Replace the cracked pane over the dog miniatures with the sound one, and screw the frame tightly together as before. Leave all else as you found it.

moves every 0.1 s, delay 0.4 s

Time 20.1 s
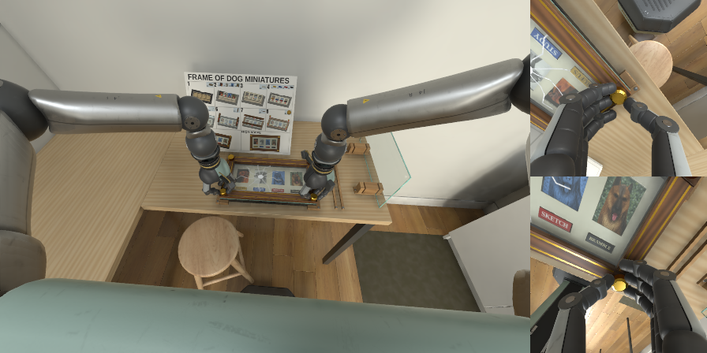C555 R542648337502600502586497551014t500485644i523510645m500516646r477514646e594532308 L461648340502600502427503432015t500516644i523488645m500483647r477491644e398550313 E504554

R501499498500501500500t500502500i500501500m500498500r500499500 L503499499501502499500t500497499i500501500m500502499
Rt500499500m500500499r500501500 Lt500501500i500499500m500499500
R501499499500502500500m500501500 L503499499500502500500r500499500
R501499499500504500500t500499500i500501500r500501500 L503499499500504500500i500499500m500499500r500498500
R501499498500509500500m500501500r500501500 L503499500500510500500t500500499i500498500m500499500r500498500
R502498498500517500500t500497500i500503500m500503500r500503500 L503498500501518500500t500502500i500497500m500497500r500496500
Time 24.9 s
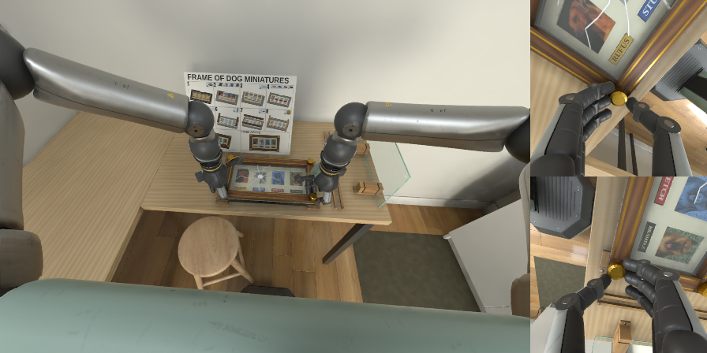C555 R545648336499600503471497596019t500480645i523516646m500517646r477517646e607551303 L461648338498600503548503412021t500520645i523485647m500481647r477483646e407532316 E504554

R495500501501447500500t500509497i500493497m500496499e491491505 L504499499500447500500i500504499m500511497
R494499500501447501500t500508497e491489505 L503499499500447500500e500511500
R494499499501446500500e491491505 L503499500500447500500
R495500498501446500500e488491506 L503499501500446500500
R496500496500447500500i500492498e490491505 L503499501500447500500
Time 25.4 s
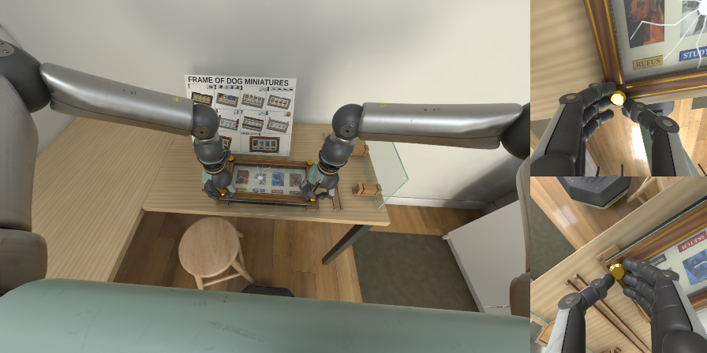C555 R544650338498600501410497543011t500485643i523515646m500514645r477512645e605550305 L463650337497600500597503477017t500515644i523487646m500481647r477487645e406539317 E504554

R496500495500446500500e488490505 L502499501500446500500t500493498
R497500495501446501500e489489504 L502499501500446500500t500492497i500505498
R498499494501447501500e491490503 L502499501500447500500t500491497
R499500494501447500500e488489504 L501499501499447500500i500504499
R500500494501447500500e489488503 L500499502499447500500
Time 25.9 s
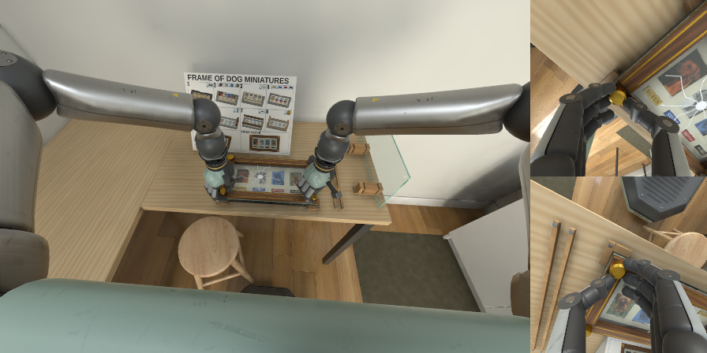C555 R541648338498600498416497446011t500486643i523516646m500514646r477511645e600542307 L464648338498600497571503570016t500515644i523487646m500482647r477487645e405543317 E504554

R501500494501447501500e490490502 L500499502500447500500
R502500494501447501500e492489501 L499499501500447500500
R504500495501447501500e497495500 L499499501500447500500e496506498
R504500496501446501500e500499500 L499499501499446500500e498498498
R505500497501446501500t500507498i500491497m500495499r500499500e502499499 L498499500499446500500
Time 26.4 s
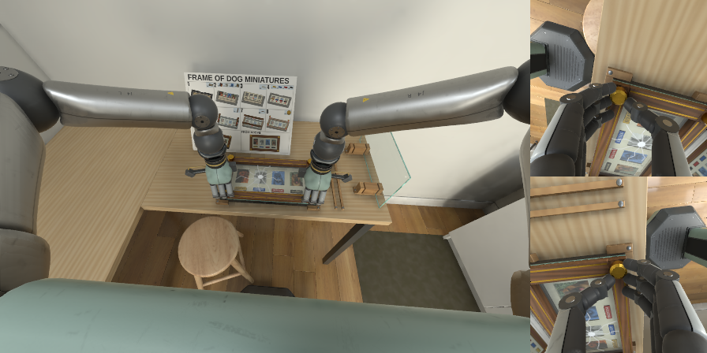C555 R540648335501600497502497400010t500486643i523516646m500514646r477511645e595535308 L465648340501600497478504597016t500516644i523488646m500483647r477487645e403548316 E504554

R505500498501446501500e504502499 L498499499500446500500
R505500499502447501500e505502498 L499499498500446500500
R505500500502447501500e506504498 L499499498500446500500e499500499
R505500501501447501500e504501498 L499499497500447500500e500495501
R505500502501450501500t500505498m500495498r500501500e506504498 L500499497500451500500
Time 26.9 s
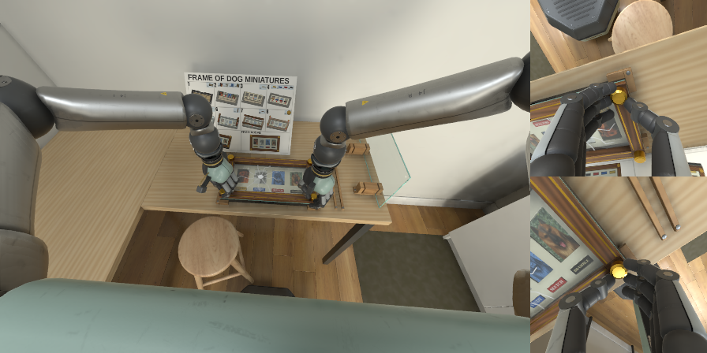C555 R541648333503600498586497449011t500486643i523516646m500514646r477511645e594532308 L463648341503600499405504533016t500517644i523488646m500483647r477487645e399550314 E504554

R502500502501468501500m500496498e506507499 L501499498500469499500
Rt500504499i500492497 L502499499500489499500
R499500501
Rt500506498i500491497
Rt500505498i500494498m500497499 Lt500493498i500502499m500506498
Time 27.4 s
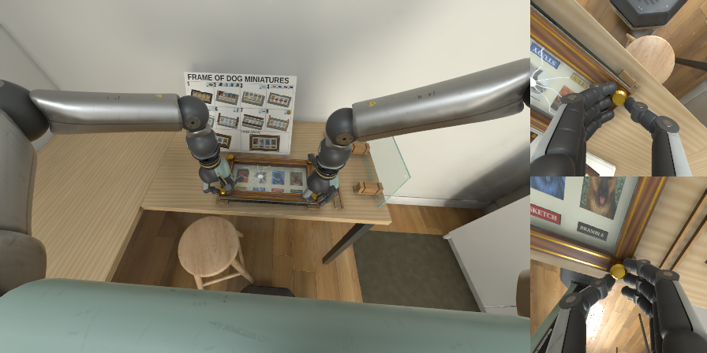C555 R544647333503600501590497544011t500486644i523516646m500514646r477510645e597532307 L461648341502600502421503439016t500517645i523488646m500483647r477487645e397551313 E504554

Rt500502499i500498499m500499500 Lt500498499i500501500m500502499
Rt500499500i500501500m500501500 Lt500501500i500499500m500499500
R498500501500502500500r500501500 L502499500500502500500r500499500
R498500501500504500500t500499500i500501500m500501500r500502500 L502499500500504500500i500499500m500499500r500498500
R498499500501510500500t500499500i500501500m500501500r500502500 L502499500501510500500t500500499i500498500m500499500
R498498500501519500500t500497500i500503500m500503500r500504500 L502498500501519500500t500502500i500496500m500497500r500496500
R497497500500534500500t500492500i500506500m500507500r500508501 L503498500500533500500t500506500i500491500m500494500r500492501
R496497500499547500500t500490500i500506500m500509500r500509501 L504498501500547500500t500507499i500491500r500492501e505492504
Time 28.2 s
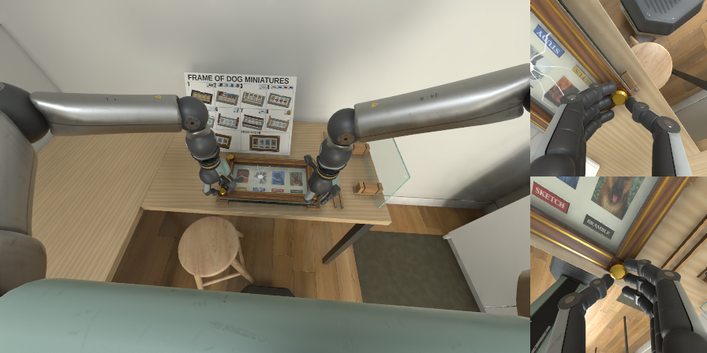C555 R544648333503600501586497552014t500484644i523517646m500516646r477511645e597534307 L461648341502600502427503432019t500519645i523487646m500482647r477487645e397551313 E504554

R496498499499552500500t500493500m500506500r500508501 L504498500500553500500t500506499m500496499r500494501e507490504
R496499500500553500500m500502500r500505501 L503499499501553500500t500502500m500499499r500496501e506491503
R496500501499554499500t500499500 L503500498500553500500i500498501
R496498503499554499500m500499501e500509502 L504498498500554500500
R497499503500553500500e501509501 L503499498500554500500
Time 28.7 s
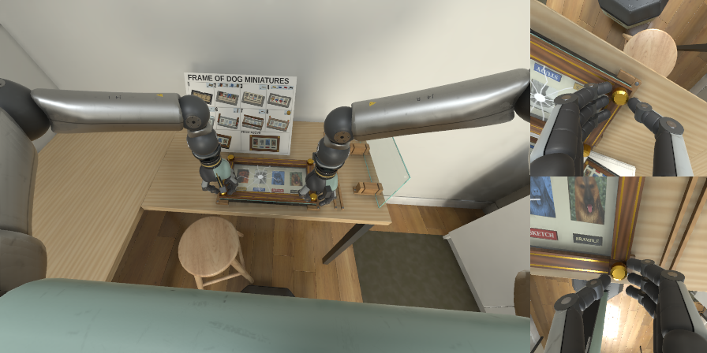C555 R543648333503600500600497505027t500477644i523522646m500522646r477519645e598537307 L463648341503600501403503474029t500524645i523480646m500477647r477480645e398550314 E504554

R498500503500554500500 L502499497501554500500
R499500503499554499500 L503499496501553500500
R500499504499553499500 L502499496500553500500e511490504
R501499504499553500500 L501500496500553500500e512489504
R502500504499553500500e502500499 L500499495500553500500e510490503
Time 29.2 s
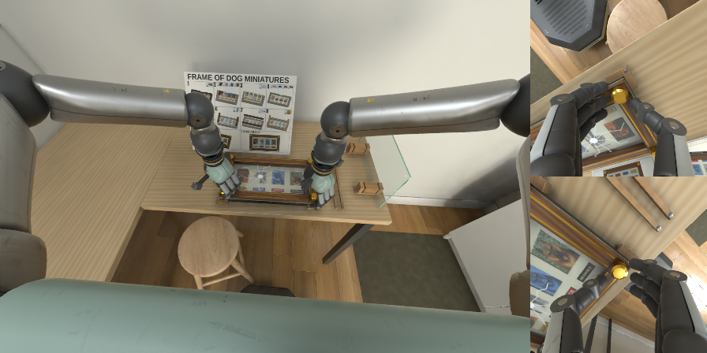C555 R541647334502600498557497418033t500474644i523524646m500525647r477523646e599542307 L464647341503600497428504569032t500526645i523476647m500476647r477477646e402544315 E504554

R503499503500553499500e501497499 L500499495500553500500e508490502
R503498503500553499500 L499499496500553500500e509489502
R503499501499553500500 L498499496500554500500e506490501
R504500501499553500500e504501498 L498499497500553500500e504489500
R505500500499553500500e504499498 L497500497500553499500e499498499
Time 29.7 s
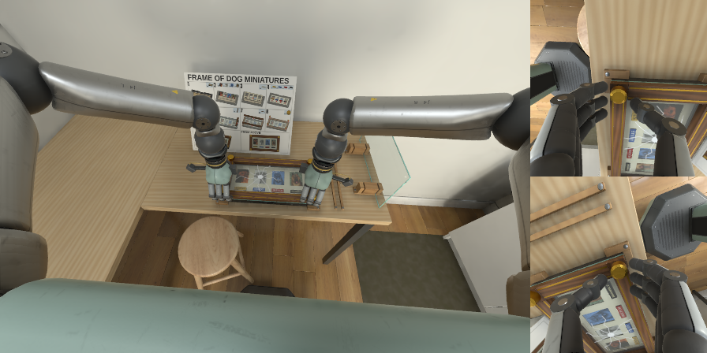C555 R541647336499600497460496409032t500474644i523524646m500524647r477523646e601547307 L465648339499600496520504598032t500526645i523476647m500476647r477476646e407538317 E504554

R504499500500553500500e507503497 L496499497500553500500
R504499498500554499500 L496499498501553500500e498498499
R505499497499554500500 L497499499501554500500e493505498
R505500496499553500500e504501497 L496501499500554500500
R503500496499553500500e499496499 L497500501500553500500
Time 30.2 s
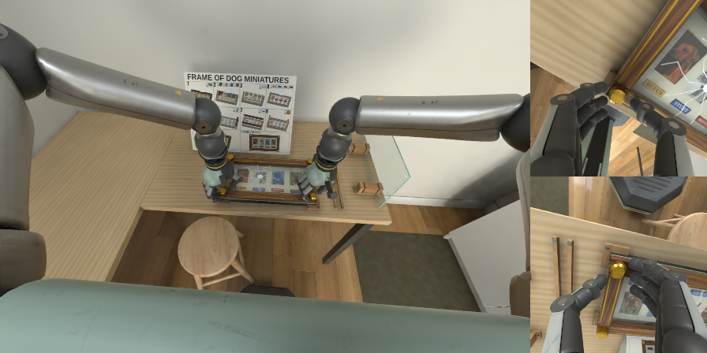C555 R542647338497600499401497486032t500474644i523524646m500524647r477523646e604548305 L464647337497600498594503534032t500526645i523476647m500476647r477476646e409533317 E504554

R502501495499553499500e500505501 L497501501500553500500
R502501495499550499500e500509500 L498500501500550500500
R501500497500531500500e501505499 L499500501500531500500
hold
hold
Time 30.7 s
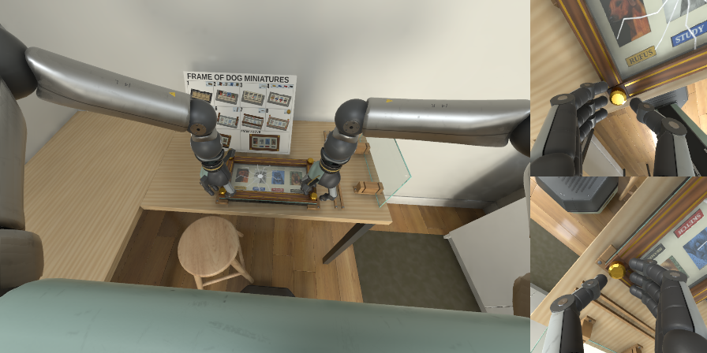C555 R545646337498600502436497577032t500474644i523524646m500524647r477523646e607548303 L462647338497600502578504438032t500526645i523476647m500476647r477476646e408531316 E504554

R499498499500500500500
hold
R500500499
hold
hold
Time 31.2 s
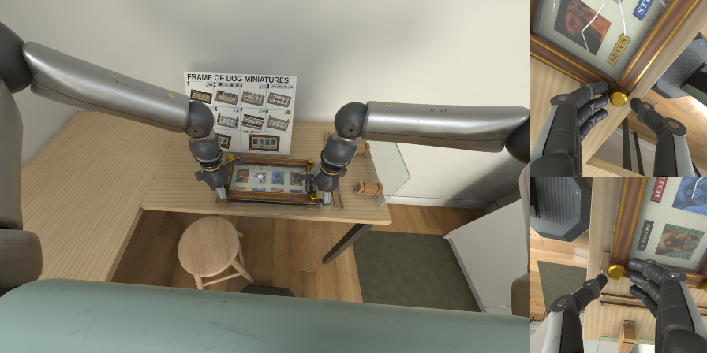C555 R545647336499600503479497598032t500474644i523524646m500524647r477523646e608552303 L461648338498600503541503409032t500526645i523476647m500476647r477476646e409530316 E504554

Rt500502500i500497500m500496499r500497500 Lt500497500i500504499m500503500r500503500
R500499499501499500500t500506500i500495500m500494499r500496500 Lt500493500i500506499m500505500r500504500
Rt500509500 L500499499500499500500t500495500i500505500r500504500
R500499499500499500500t500504500i500496500m500496500r500496500 Lt500495500i500504500m500505500r500504500
R500499500500498500500t500504500i500496500m500496500r500496500 L500500499500498500500t500496500i500504500m500505500r500504500
R500499500500497500500t500504500i500496500m500496500r500496500 L500500499500496500500t500496500i500504500m500501500r500504500
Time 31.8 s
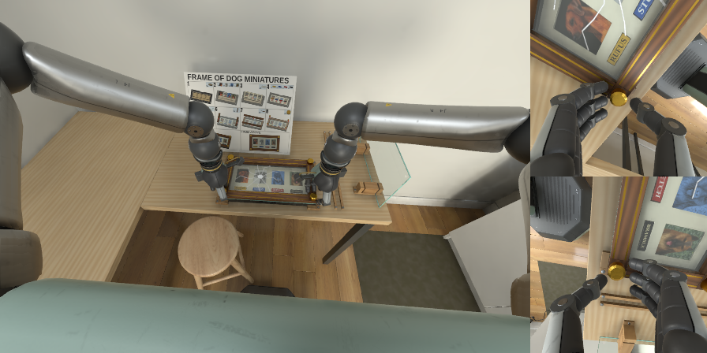C555 R545648336499600502479498598031t500474644i523523646m500523647r477523646e608552303 L461648338498600503541503409031t500525645i523477647m500477646r477477646e409530316 E504554

R499499500500491500500t500500501i500501500m500501500r500501500 L500499498500491500500t500499500i500501500m500501500r500499500
R499499501500482500500t500503499i500500499m500501500r500501500 L501499498500483500500t500496499i500501500m500503499r500500499
R498500502501467500500t500507497i500498499m500498499r500498499 L502499498501468500500t500493497i500502499m500506498r500502499
R498500502501454500500t500511495i500495498m500495498r500495498e496491503 L502499497500454500500t500491496i500503498m500507497r500504499
R497499503501448500500t500510496i500496499r500496499 L503499498500447500500t500491496m500507497
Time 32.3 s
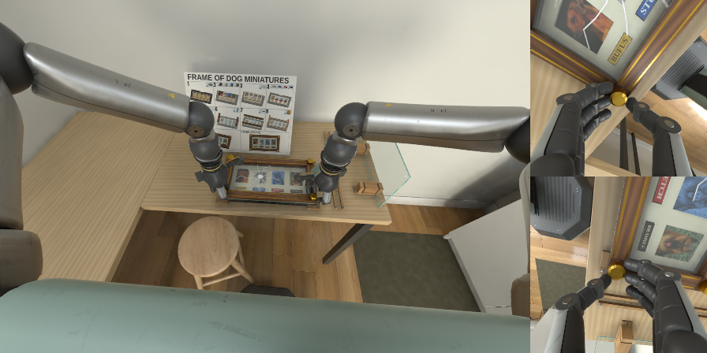C555 R545648336499600503475497597018t500481645i523517646m500516646r477517646e608552303 L461648338498600502544503410020t500519645i523484646m500481647r477483646e409530316 E504554

R495499503501447501500t500509497i500495499m500496499r500497499 L504499499500446500500i500503499m500508497
R494499501500447501500r500498500e491491505 L504499499500447500500t500492497m500509497r500502499
R495499500501447500500e488489506 L504499500500447500500m500509498
R494499499501447500500i500494498m500496499r500498500e488490506 L503499500500447500500
R495499497501447500500i500493498e490491505 L503499500500447500500t500493498i500504499r500501500
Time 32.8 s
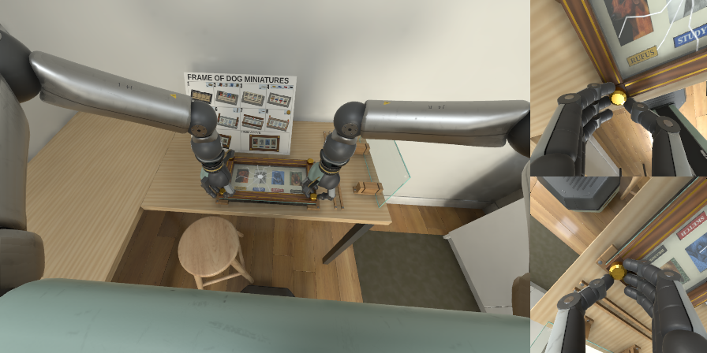C555 R545648338498600502420497560012t500485643i523516646m500515645r477514645e606549304 L462648337497600501591503458017t500516644i523486645m500482646r477486645e407534317 E504554

R495499496501446500500e489491505 L502499501500446500500m500509497
R496499496500446500500e489490505 L502499501500447500500
R497499495500446500500t500508498m500495499e490489504 L502499502500447500500
R498499494501447501500e490489503 L501499502500446500500
R499500494501447501500e490489503 L501499502500446500500t500491497r500501500
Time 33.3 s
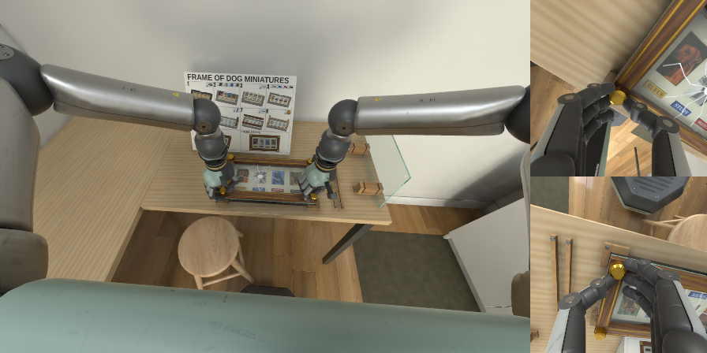C555 R542648338497600499407497464011t500485643i523515646m500514645r477511645e601543306 L464648338498600498584503554016t500516644i523486645m500482647r477487644e406540317 E504554

R500500494501447500500t500508497i500492498r500499500e490489503 L500499502499447501500
R501500493501447500500e491489502 L499499502499447500500
R502500494501446501500t500507497e491488501 L499499501500446500500
R503500495501446501500t500506498e496494500 L498499500500446500500
R504500495501447500500t500505499i500493498r500501501e500500500 L498499500500447500500
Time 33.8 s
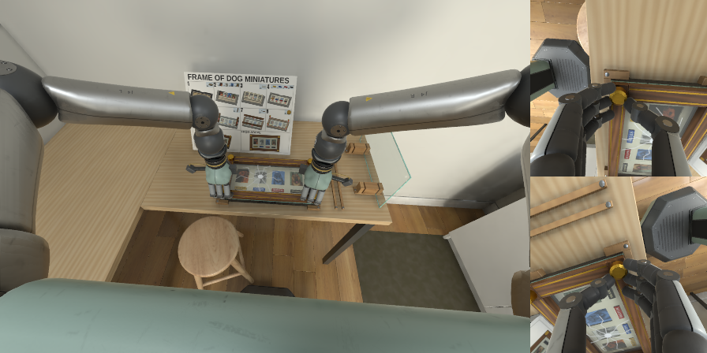C555 R540648336499600497482497402011t500486644i523516646m500514646r477511645e596537308 L465648339501600497497503600016t500516644i523487645m500483646r477488645e403546316 E504554

R505500496501447500500t500504499m500496499 L498499499500447500500
R505500498501447501500t500504499i500494498r500502501e503502499 L498499499499447500500e499497499
R505500499501447501500t500503499i500496499m500498500e507503498 L498499498499447500500
R505500500501446501500t500501499r500502500e508504498 L499499498500447500500e498501499
R505500501501447501500i500496499m500499500e505500498 L499499497500447500500e498502499
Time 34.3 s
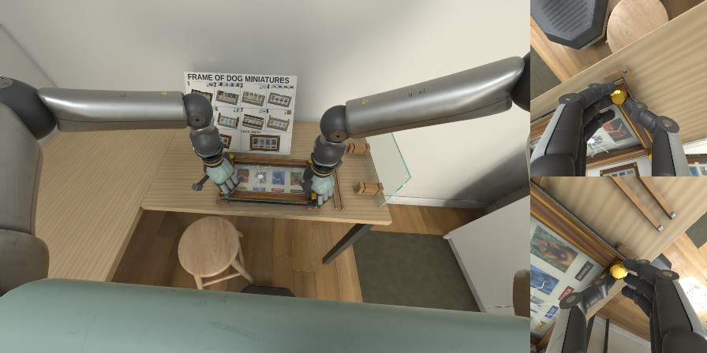C555 R541647333503600498574497433011t500486644i523515647m500514646r477511645e594532308 L464648341503600499414503550016t500516644i523487645m500483646r477489644e400551314 E504554

R504500502501451501500t500501500i500497499e507505498 L500499497500450500500e501496501
R502500502501469501500t500502499i500495498m500497499e506508499 L501499498500469500500
Rt500506498i500494497m500495498r500499499
Rr500498500
Rt500507498i500494498r500498500
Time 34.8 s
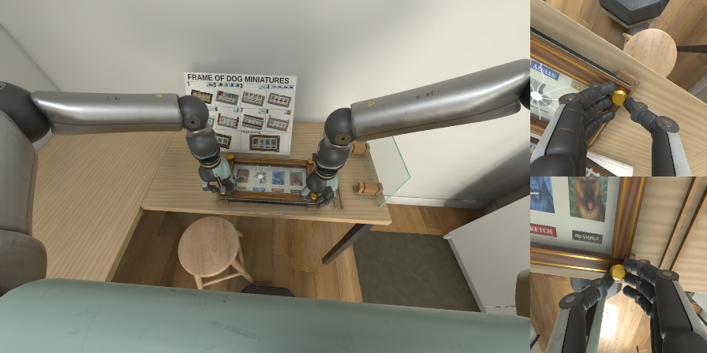C555 R544648333503600501596497527013t500484644i523516647m500515647r477513646e596532307 L462648341503600502412503453016t500516644i523487645m500483646r477489644e397551313 E504554

Rt500506498i500495499m500496499 Lt500493497m500506498
R499499500t500502500i500498500m500499500r500500499 Lt500498499i500501500m500502499
Rt500499500i500500499m500501500r500502500 Lt500501500i500499500m500499500
R499499500501502500500t500499500i500500499 L503499499501502499500r500499500
R499499500500504500500t500499500i500501500m500501500r500503501 L502499499501504499500i500498500m500499500r500498500
R498499500500510500500t500498500i500501500m500501500r500503500 L502498500500510500500t500500499m500499500
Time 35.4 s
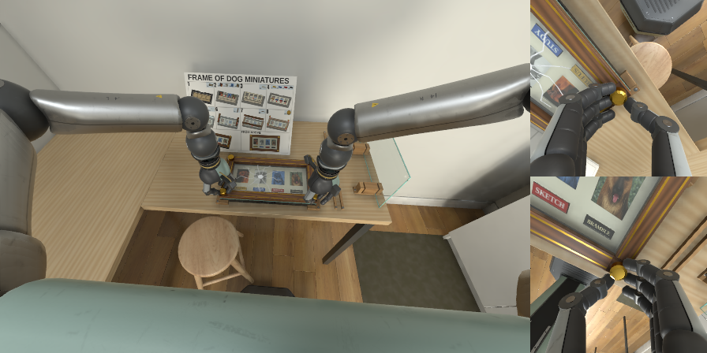C555 R545648333503600501585497553012t500485644i523515646m500515646r477511645e598533307 L461648341502600502428503431016t500517644i523487645m500483646r477489644e398550313 E504554

R498498500500518500500t500496500i500503500m500503500r500504500 L503498500500519500500t500502500i500496500m500497500r500496500
R498498499500533500500t500492500i500507500m500507499r500508500 L504498500500533500500t500507500i500493501m500494500r500492501e505493503
R496498499500546500500m500507499r500508501 L503497501500546500500t500507500i500492501m500495500r500491502e505491503
R496498499499552499500m500505500 L503498501501552500500t500506500
R496499500499554499500m500502500 L503499499501554500500t500502500r500496501e509490504
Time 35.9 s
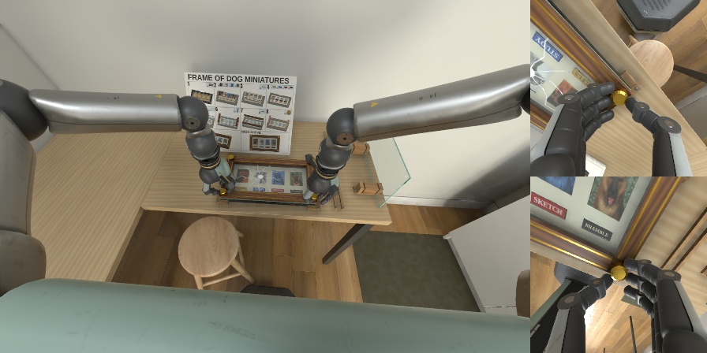C555 R544648333503600501590497543018t500482645i523517646m500518647r477514645e598534307 L462648341503600502420503440021t500520645i523485645m500481647r477487644e397550313 E504554

R496499501499554500500 L503499498500554500500i500498500r500497500
R496499502500553500500r500501500 L504499498500553500500t500499500r500498500
R498500503499553499500 L503500497500553500500
R498499504499553499500e500510501 L503499497501553500500e511490504
R499499504500553500500e500508500 L503499497501553500500
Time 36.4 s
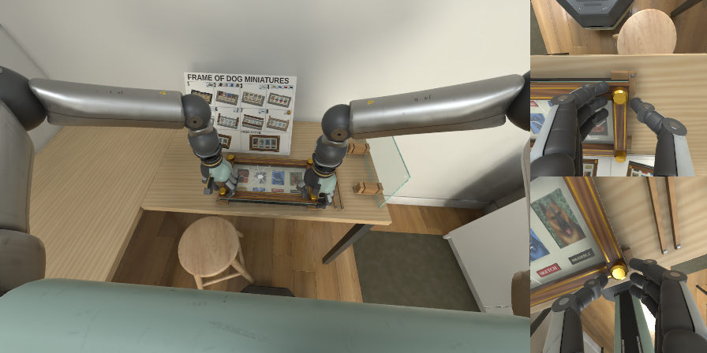C555 R542647333503600499589497455031t500475645i523524646m500524646r477523646e598539307 L463648341503600500403503526033t500527645i523477646m500476647r477478646e400546314 E504554

R500499503500553500500 L501499496500553500500
R501500503499553500500 L501499495500553500500
R501500503499553500500e501503499 L500500495500554500500
R502499504499553499500 L500499496500553500500
R503498503499554499500e504504498 L498499495500553500500e508487501
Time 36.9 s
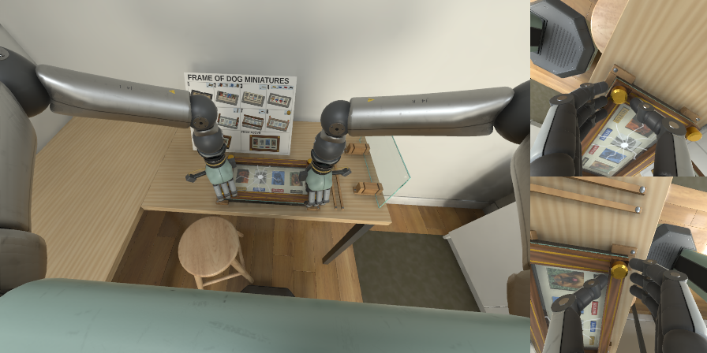C555 R540648335500600497510497400032t500475645i523524646m500524646r477523646e600545307 L465648340501600497470503595032t500526645i523476646m500476647r477476646e405541316 E504554

R504499502499554500500 L498498496501554500500e507489501
R505500501500554500500e505500496 L498499497501554500500e502500501
R505500500500553499500e505499498 L498500497500553500500
R504499500499553500500e505504497 L496499497500553500500e497500499
R504499498499553500500 L496498498500553500500e496503499
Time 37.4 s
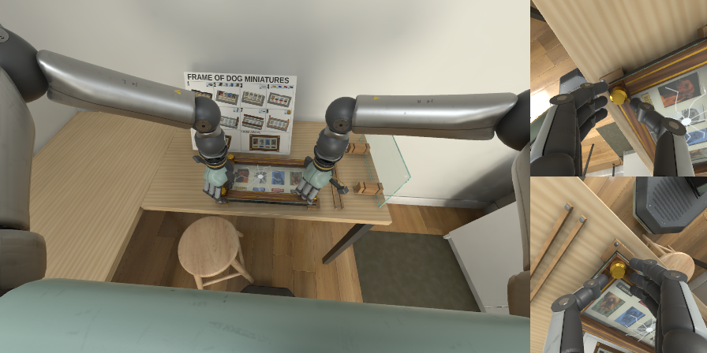C555 R541647337498600498420497440032t500475645i523524646m500524646r477523646e602548306 L465647338498600497566504575032t500526645i523476646m500476647r477476646e409534317 E504554

R504499497499553500500 L496500499500553500500e497502499
R504500496499554499500e503501498 L497500500500554500500e495504499
R504500496499554499500e501499500 L497500500500554500500
R502500495500554500500e502502498 L497501501500554500500
R502501495500550500500 L497501502500550500500
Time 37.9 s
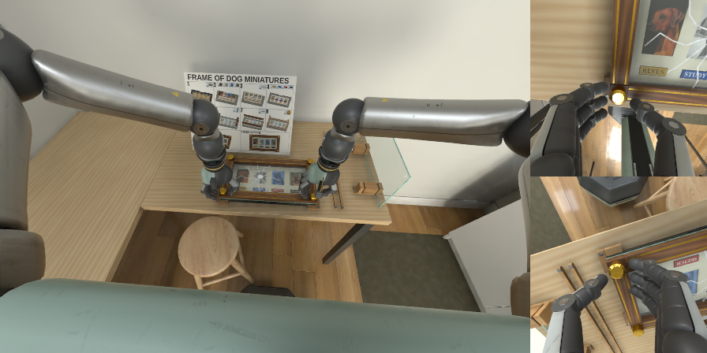C555 R544647338497600501407497536032t500475645i523524646m500524646r477523646e606549304 L463647337496600500599504484032t500526645i523476646m500476647r477476646e408533317 E504554

R501501497500531500500 L499500501500531500500
R500500498500510500500
R500499499
R500499499500500500500 L499500499500500500500
hold
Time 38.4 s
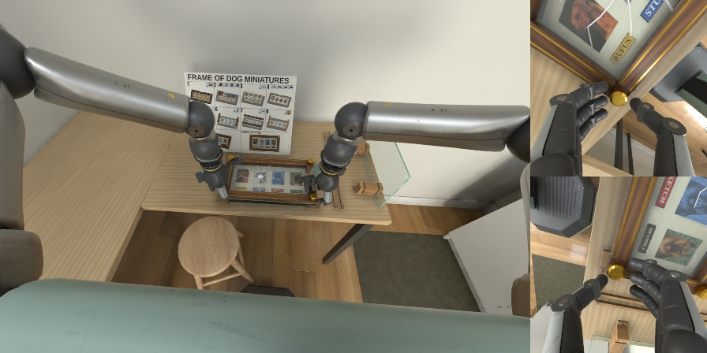C555 R545648336499600503475497597032t500475645i523524646m500524646r477523646e608551303 L461648338498600503544503410032t500526645i523476646m500476647r477476646e407532316 E504554

L500499499
Rt500501500i500499500m500499500r500499500 Lt500498500i500501500m500502500r500501500
Rt500505500i500496500m500496500r500496500 Lt500495500i500504500m500505500r500504500
R500499499500499500500m500492500 L500499499500499500500m500505500
Ri500496500m500494500r500496500 Lt500495500i500504500m500505500r500504500
R500499499500499500500t500504500i500496500r500496500 L500499499500499500500t500495500i500504500m500505500r500504500
R500499499500498500500t500504500i500496500m500496500r500496500 L500499498501498500500t500495500i500504500m500505500r500504500
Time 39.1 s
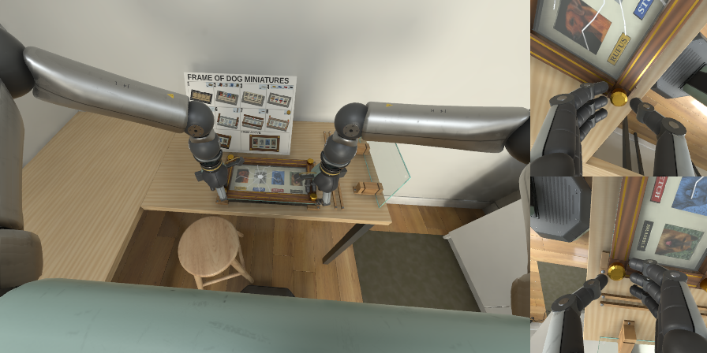C555 R545648336499600503479497598032t500475645i523524646m500524646r477523646e608552303 L461648338498600503541503409032t500526645i523476646m500476647r477476646e407532316 E504554

R500499500500496500500t500504500i500496500r500496500 L500499498501496500500t500501500i500504500m500501500r500504500
R500499500500491500500t500502499i500501500m500501500r500501500 L500499498500491500500t500498499i500499500m500503499r500499500
R499499501501483500500t500505498i500499499m500500499r500500499 L501500498500483500500t500493497i500501499m500505498r500501499
R498499502501468500500t500508497i500498499m500498499r500498499 L502500498500468500500t500489496i500503499m500507498r500503499
R497499503501454500500t500507497r500498499e496492504 L503499498500454499500t500489496i500504499m500508497r500504499
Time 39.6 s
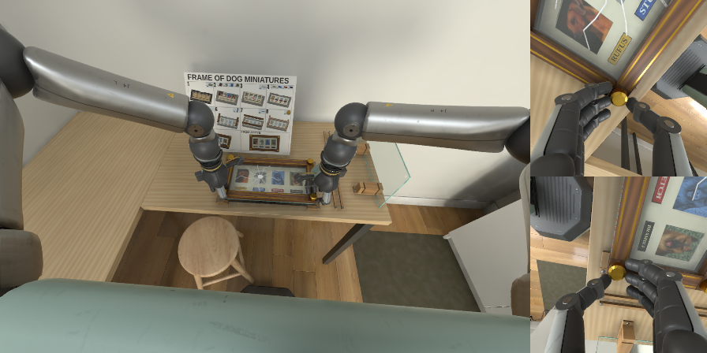C555 R545648336499600503477497597019t500481645i523518646m500517646r477517646e608552303 L461648338498600503543504410020t500519645i523482646m500482647r477482646e407532316 E504554

R496500503501448500500t500507497 L504499499500448499500t500493497i500502499r500502499
R495500503501447500500t500507497i500497499m500497499r500498499 L503499499500447500500t500493497i500502499m500509497r500501499
R495499502500446501500t500507497e490491505 L504499499500446500500
R495499500500446501500t500508497i500496499m500496499r500497500e489488505 L504498500500446500500t500492498i500503500m500510497r500502500e503510502
R494499499501447500500 L503498500500447500500i500503499e501507501
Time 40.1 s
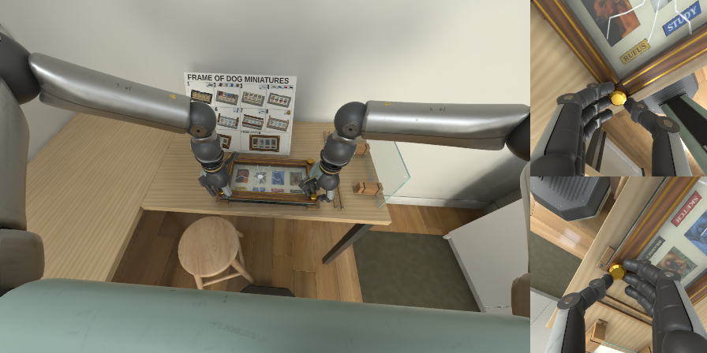C555 R545648337498600502427497568014t500484644i523516646m500515646r477515645e606550304 L462649337497600501586503448017t500516644i523485645m500481647r477486645e406537317 E504554

R495499498501447500500t500507498 L503498501500447500500
R495499496501446501500t500507498i500495499m500495499 L502498501500446500500t500492497i500504499m500511497
R496499495501446501500e490489504 L502499501500446500500
R496499495501446500500t500508498i500494499r500499500e488488505 L501499501499447500500
R497499494501447500500i500494498m500494498e486488505 L501499501499447500500
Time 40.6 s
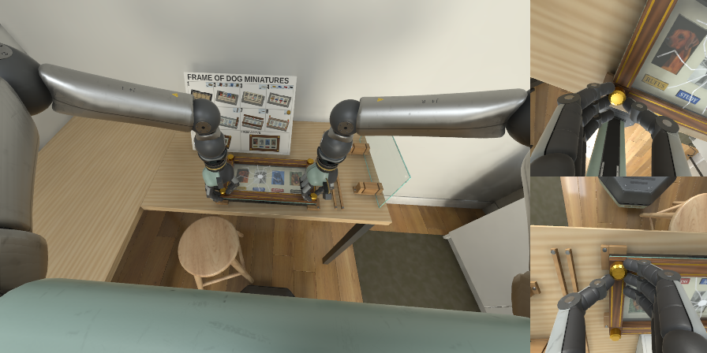C555 R542648338497600499401497484012t500485643i523516646m500515646r477512645e602544306 L464648337497600499593503536015t500515644i523485646m500482647r477488645e406540317 E504554

R498500494501447500500t500508497i500493498r500499500 L500499501500446501500
R500500494501447501500 L500499502500447501500
R501500493501447501500t500506498i500494498 L499499501500447500500e494507498
R502500494501447500500t500507497 L499499501500447500500
R503500494501446500500i500493498e494494501 L499499500499446500500
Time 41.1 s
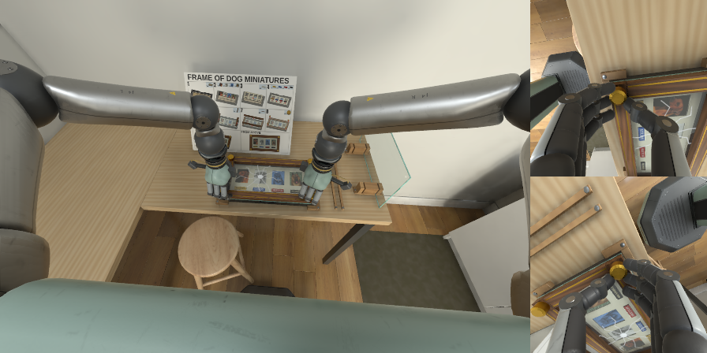C555 R540648336499600497462497407011t500485644i523516646m500515646r477511645e597538308 L465648339500600496518504598015t500515644i523486645m500483647r477488645e404546316 E504554

R504500495501447501500e499498499 L498499500500446500500e495502498
R504500496501447501500e500498499 L498499499500447500500e497497498
R505500497501446501500e503502499 L499498498500447500500
R505500499501447501500e504503499 L499499498500447499500
R505500500501447501500e507504498 L499499497500447499500e497504498
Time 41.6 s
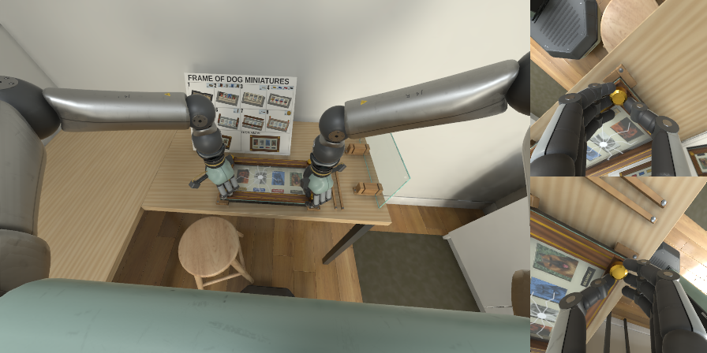C555 R541648334502600498559497419011t500486644i523515646m500515646r477511645e594533308 L464648341503600498426503567015t500516644i523487645m500484647r477488645e401551315 E504554

R505500501501447501500e505501498 L499499497499447500500e500496501
R505500502501451501500e506505498 L500499497499451500500
R503499502501469501500e505508499 L501498497500469500500
R500500501501489500500 L502499498501489500500
hold
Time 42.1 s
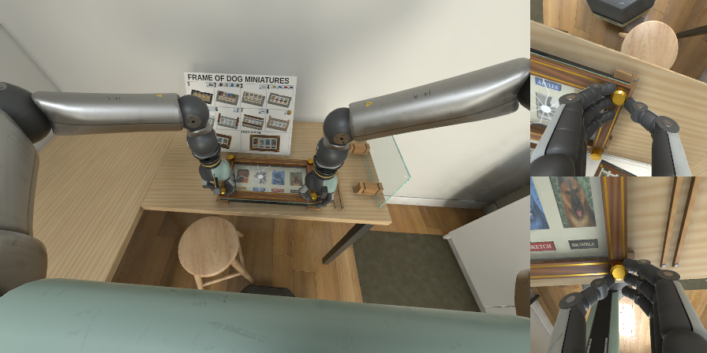C555 R543648332503600500600497508011t500486644i523516646m500515646r477511645e596532307 L462648341503600502404503472015t500516644i523487645m500484647r477488645e398551313 E504554

hold
R499499500500501501500t500506498i500495498m500495499r500499500 L503499499500501499500t500492498m500506498r500501500
Rt500502500i500498500m500498500 L503499499500502499500t500497499i500501500m500502499r500501500
R499500500500502501500t500499500i500501500m500501500r500501500 Lt500501500i500499500m500499500r500499500
R499500500500504500500 L503498499500504500500
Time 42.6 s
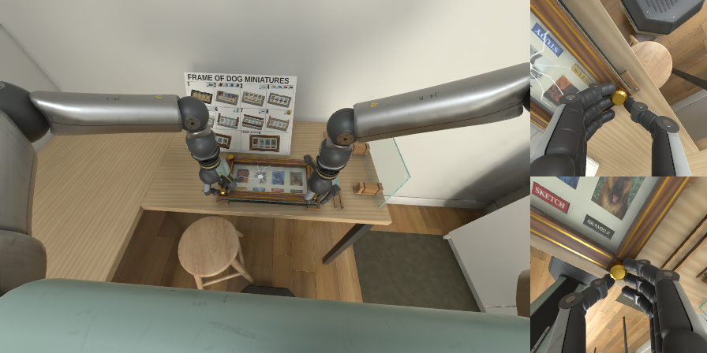C555 R545648333503600502585496553011t500485644i523515646m500515646r477511645e598533307 L461648341502600503428503431015t500516644i523487645m500484647r477488645e397551313 E504554

R498499500500510500500t500499500i500501500r500502500 L503498500500510500500i500499500m500499500r500498500
R498498500500518500500t500499500i500501500m500501500r500502500 L503498500500519500500t500500499i500498500m500499500r500498500
R497498499500533500500t500497500i500503500m500502500r500504500 L503498500500534500500t500502499i500496500m500497500r500496500e503493503
R496497499500547500500t500492500i500507500m500507500r500509501 L504497500500547500500t500506500i500492501m500493500r500492501
R496498500499552500500t500491500i500506500m500508499r500510501 L504498500501552500500t500507500i500492501m500494499r500491501
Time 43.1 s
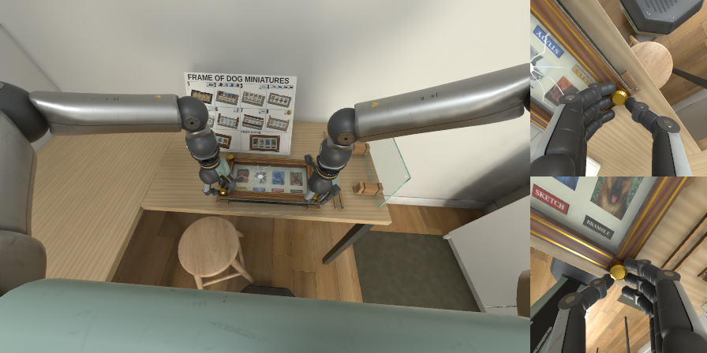C555 R544648333503600502586497551014t500484644i523517646m500516646r477511645e598533307 L461648341502600503426503433018t500519645i523486645m500483647r477488645e397551313 E504554

R496499501499554500500t500494500m500505500r500508501 L504499500501553500500t500507500r500493501e506493503
R496499501499553499500m500502500e499512502 L503499499500553500500t500502500e509490504
R496499502499554499500e499509502 L503499498500554500500i500498500r500497501
R497499503500554499500m500499500e499509502 L503499497500554500500
R498500502499553499500 L503500496500553500500
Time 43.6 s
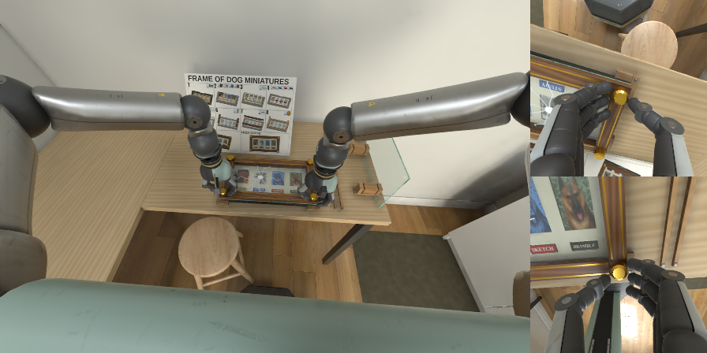C555 R542648333503600500599497485027t500478644i523522646m500523646r477519646e598538307 L463648341503600501400503495029t500524645i523480646m500477647r477481645e399549314 E504554

R499499504500553500500 L503498497500553500500
R500500504500553500500 L502499496500553500500m500501500e511491504
R501500504499553500500 L501499495500554500500e509488503
R501499504499554500500e501500500 L500499495501554500500e509488502
R503499503499554499500e501498499 L499500496501553499500e509489502
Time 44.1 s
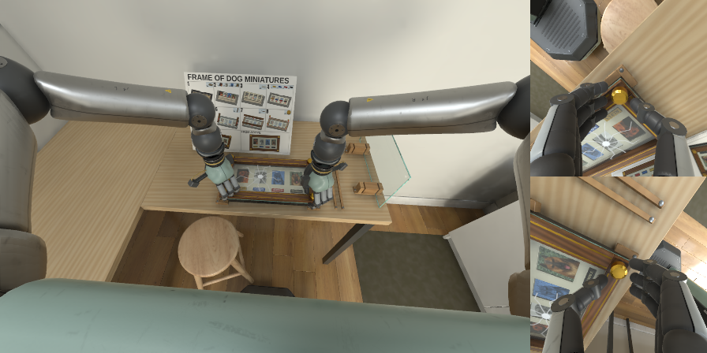C555 R540647334502600497539497408031t500475644i523524646m500524646r477523646e599543308 L465647340502600497443504582033t500526645i523476646m500476647r477476646e403543316 E504554

R503498503500553499500 L498499496500553500500
R504500502500553500500 L498499496500553500500
R505500501499554500500e503500497 L498500496500554500500
R505499500499553500500e503496498 L498499497500553500500e501498500
R504498499500553500500e506503496 L497499498500553500500
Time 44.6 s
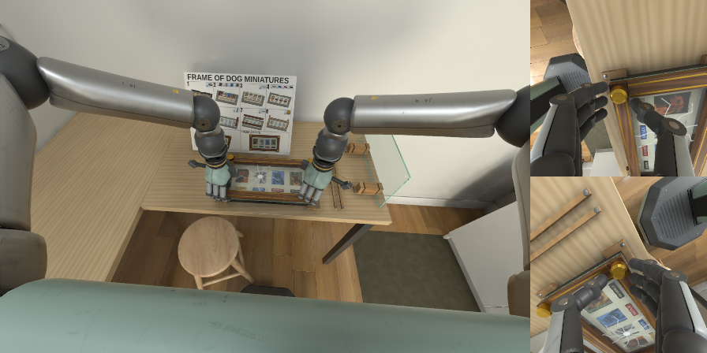C555 R541647337499600497442497419031t500475644i523524646m500524646r477523646e601546307 L465647338499600497540503592032t500526645i523476646m500476647r477476647e408536317 E504554

R504500497499553500500e506509496 L496500498500553500500e496503499
R504498498499553500500e505509497 L496498499501554500500e494503499
R504500497499553499500e502500499 L496500500500553499500e497498499
R504502495499554499500e501499500 L497502500500553500500
R502500495500554500500e503503499 L497500501501554500500
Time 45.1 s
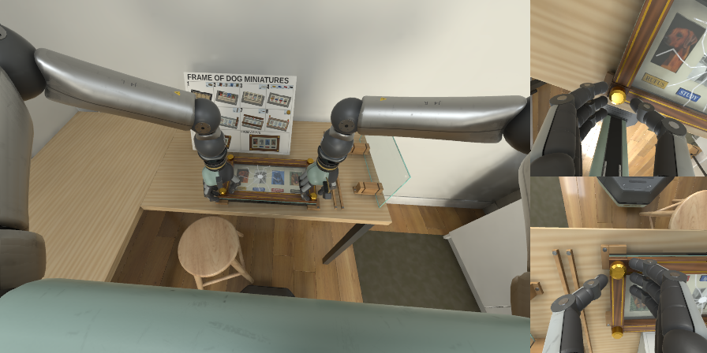C555 R543646338497600500400497506031t500475644i523524646m500524646r477523646e605548305 L463646337496600499599504514032t500526645i523476646m500476647r477476647e410532317 E504554

R502501495500549500500e502507499 L498500501500550500500
R501500497500531500500 L499500501500531500500
R500500498499511500500 L499500500500511500500
hold
R500499499 L500499499
